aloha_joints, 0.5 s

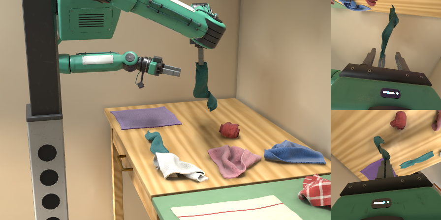R joints 64 -4 -79 78 59 -97 98, 534 151 432, 3 -3 -100, -35 -94 2, 3. L joints -31 10 -5 124 42 -17 143, 443 188 386, 92 -33 -20, 34 94 -1, 58. Torso joints 885. Base. Camera -136 -1748 846, 25 92 -30, 97 -26 0
[-0.544, 0.172, -0.093, 2.162, 0.734, -0.289, 2.496, 0.53, 1.113, -0.073, -1.381, 1.355, 1.033, -1.696, 1.709, 0.02, 0.885, 0.000, 0.000, 0.000]

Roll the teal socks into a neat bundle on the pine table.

[-0.544, 0.173, -0.092, 2.163, 0.734, -0.290, 2.497, 0.53, 1.113, -0.071, -1.381, 1.359, 1.032, -1.694, 1.708, 0.03, 0.885, 0.000, 0.000, 0.000]
